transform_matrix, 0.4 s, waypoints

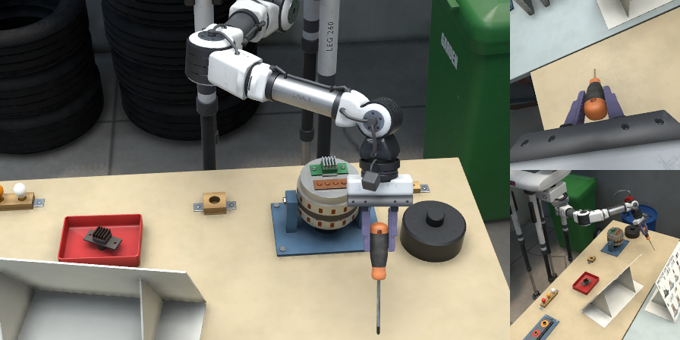R 898 130 182, 50 -2 -87, -14 -99 -6, 31. Base. Camera 1876 -158 1261, -74 5 -67, 8 100 0
matrix: 0.856 -0.136 0.499 0.898 -0.148 -0.989 -0.016 0.130 0.495 -0.061 -0.867 0.182; gripper: 0.031
base: 0.000 0.000 0.000

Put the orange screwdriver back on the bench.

matrix: 0.896 0.094 0.435 0.899 0.082 -0.996 0.046 0.136 0.437 -0.005 -0.899 0.145; gripper: 0.027
